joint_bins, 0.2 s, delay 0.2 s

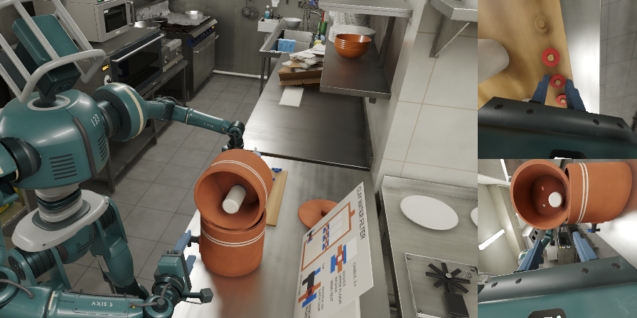R joints 71 31 -91 70 -9 68 -26, 475 0 228, -33 94 -5, 19 1 -98, 60. L joints -41 61 35 86 -111 80 -119, 238 625 28, -1 0 -100, -99 16 1, 31. Torso joints 488. Base. Camera 923 -566 919, -42 75 -51, 86 51 4

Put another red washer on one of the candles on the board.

128 128 128 128 128 128 128 138 128 128 128 128 128 128 128 2 128 128 128 128
